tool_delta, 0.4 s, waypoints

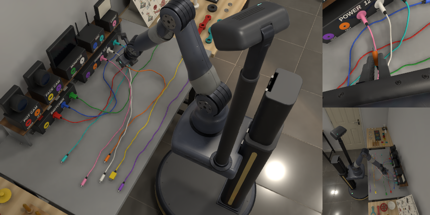R -183 1232 1093, -37 87 33, 67 0 74, 11. Base. Camera 1320, 0 83 56, 100 0 0

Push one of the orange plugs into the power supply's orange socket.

R535443566514501476489
